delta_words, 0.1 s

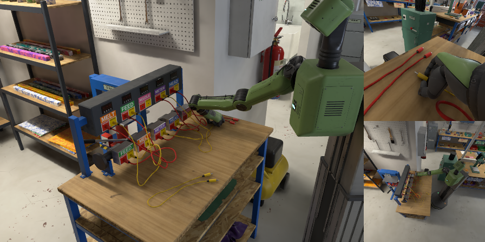R 168 858 1553, 6 91 40, 97 3 -22, 10, tips 17 29 106, 18 64 108, 6 44 74, -10 40 66. Base. Camera 855, -2 47 88, 100 3 0

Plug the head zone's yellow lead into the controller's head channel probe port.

R down 2 away 1 tipaway 0 close 6t500504500i500496500m500500500r500500500 B500500500
